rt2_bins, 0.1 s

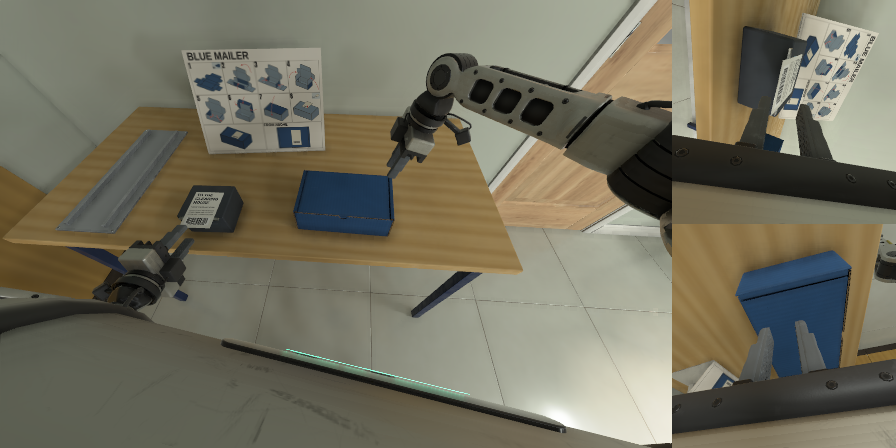R 541 -34 162, -3 26 -97, -99 -11 0, 26. L 291 403 99, 94 17 -31, 30 6 95, 30. Base. Head 12 56. Camera 109 15 533, 55 12 -83, 21 -98 0

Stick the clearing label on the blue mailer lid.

0 128 128 128 128 128 128 195 135 130 125 128 128 128 186 128 128 128 128 128
